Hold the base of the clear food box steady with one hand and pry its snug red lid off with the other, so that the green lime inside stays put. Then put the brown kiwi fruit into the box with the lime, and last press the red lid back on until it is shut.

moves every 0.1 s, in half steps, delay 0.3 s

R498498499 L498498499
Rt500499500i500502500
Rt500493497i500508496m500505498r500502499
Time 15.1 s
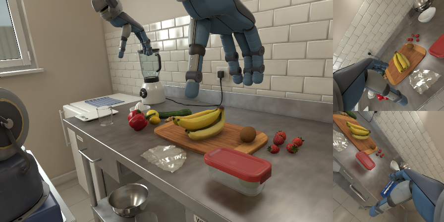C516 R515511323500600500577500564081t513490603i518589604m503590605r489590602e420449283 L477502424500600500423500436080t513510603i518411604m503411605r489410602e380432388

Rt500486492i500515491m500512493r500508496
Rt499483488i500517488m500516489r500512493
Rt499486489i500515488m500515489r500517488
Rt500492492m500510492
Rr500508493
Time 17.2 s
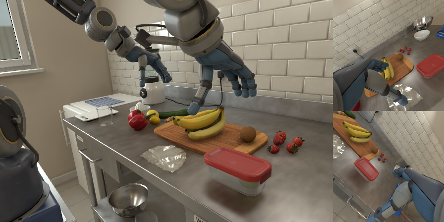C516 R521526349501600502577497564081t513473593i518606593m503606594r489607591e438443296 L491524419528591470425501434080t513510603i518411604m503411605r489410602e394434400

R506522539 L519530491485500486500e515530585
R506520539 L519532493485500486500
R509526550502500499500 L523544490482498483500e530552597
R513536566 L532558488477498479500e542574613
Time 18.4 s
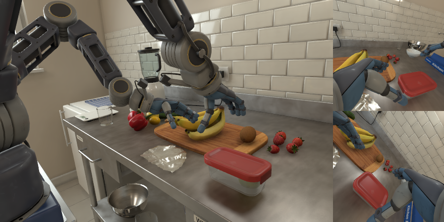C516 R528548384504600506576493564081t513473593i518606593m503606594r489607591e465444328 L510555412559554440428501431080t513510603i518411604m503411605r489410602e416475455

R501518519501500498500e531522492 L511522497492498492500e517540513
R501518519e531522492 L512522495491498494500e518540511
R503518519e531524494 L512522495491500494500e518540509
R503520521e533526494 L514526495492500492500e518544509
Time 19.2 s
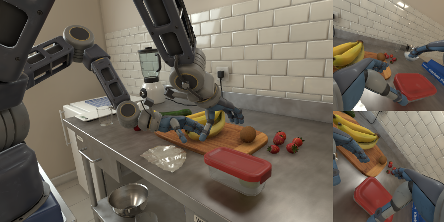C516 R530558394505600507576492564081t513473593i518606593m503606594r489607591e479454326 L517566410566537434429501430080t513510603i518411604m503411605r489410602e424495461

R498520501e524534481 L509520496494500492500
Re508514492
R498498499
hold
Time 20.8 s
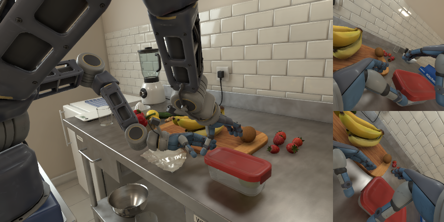C516 R531568397506599509576490564081t513473593i518606593m503606594r489607591e490466320 L522576409569523431429500429080t513510603i518411604m503411605r489410602e427514463

R499518498e519530484 L524530465
R499516498e516530486 L523520467
R499514498e514526487 L520510472
R499510498e511522489 L516504479
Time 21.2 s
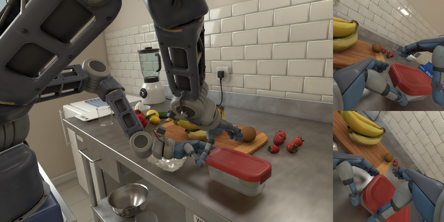C516 R531572396506599509576490564081t513473593i518606593m503606594r489607591e493472317 L527582402569523431429500429080t513510603i518411604m503411605r489410602e433521459

R498504499e506516491 L510500486
R496502499e503508497
Re502502501
hold
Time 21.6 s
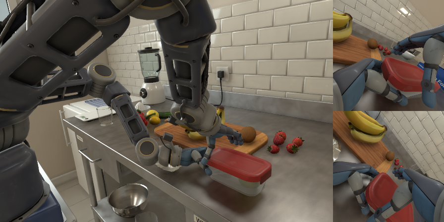C516 R531575396506599509576490564081t513473593i518606593m503606594r489607591e495476315 L531584398569523431429500429080t513510603i518411604m503411605r489410602e438523456

R498498499
hold
hold
hold
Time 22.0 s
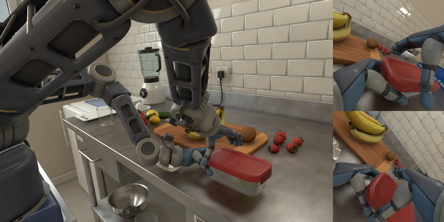C516 R531575396506599509576490564081t513473593i518606593m503606594r489607591e496477314 L531584397569523431429500429080t513510603i518411604m503411605r489410602e438523455

L499498498
Lt500496501i500505501m500505500r500505500
hold
Lt500496501i500506501m500505500r500505500
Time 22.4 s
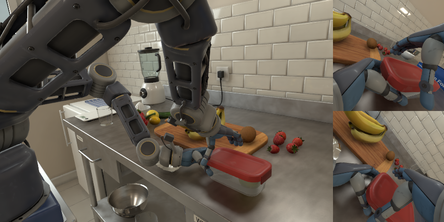C516 R531575396506599509576490564081t513473593i518606593m503606594r489607591e496477314 L531584397569523431429500429080t513510603i518411604m503411605r489410602e438523455

Lt500494500i500506500m500505500r500505500
Lt500499500i500501500m500505500r500505500
Li500499500m500505500r500505500
Lt500493501i500504501m500501500r500505500
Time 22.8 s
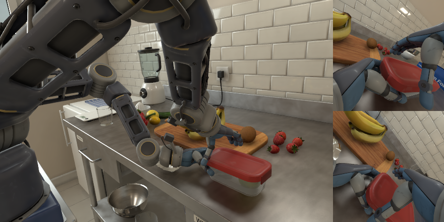C516 R531575396506599509576490564081t513473593i518606593m503606594r489607591e496477314 L531584397569523431429500429076t513506604i518417605m503417605r490417602e438523455

Lt501475502i500514501m500505500
Lt502460499i499522501m500509500
Lt502455495i499525500m500513499r500506500
Lr500507500
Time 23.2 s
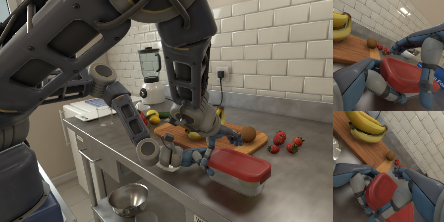C516 R531575396506599509576490564081t513473593i518606593m503606594r489607591e496477314 L531584397569523431429500429073t513505604i518418605m503419605r490422602e438523455

Li500526500m500514500
Lr500507500
hold
hold
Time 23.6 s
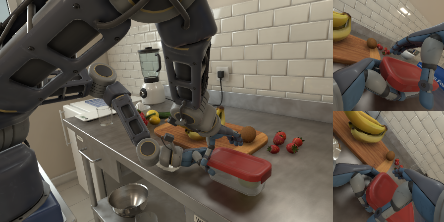C516 R531575396506599509576490564081t513473593i518606593m503606594r489607591e496477314 L531584397569523431429500429071t513502605i517418605m503419605r489423602e438523455

hold
hold
hold
R497508497500496500500t500505503i500496503m500495504r500494504e506516491
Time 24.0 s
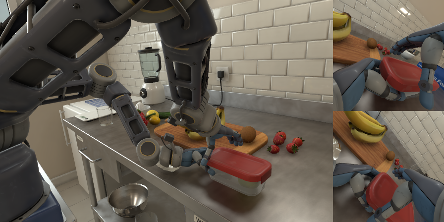C516 R531575396506599509576490564081t513473593i518606593m503606594r489607591e496477314 L531584397569523431429500429071t513503605i518418605m503419605r489424602e438523455

R495518497500494500500e512532485
R496520499i500496503m500495504r500494504e514534485 L501498498
R498516499i500496503m500495503r500495503e511530489
Rt500501501i500500501m500495503r500495503e507524488 L498498499
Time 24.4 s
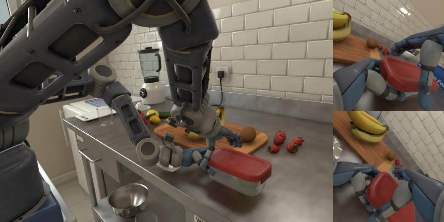C516 R530577396505599509575490566081t513476595i518603595m503603597r489603594e497480313 L531584397569523431429500429071t513503605i518418605m503419605r489424602e438523455

R499504498i500501499m500495503r500501500
R497500497t500504503i500494503m500497501r500499500e505514491
Rt501526509i499481507m500490502r500495502e503512490
R496496499t504548508i499470508m500483502r500492503
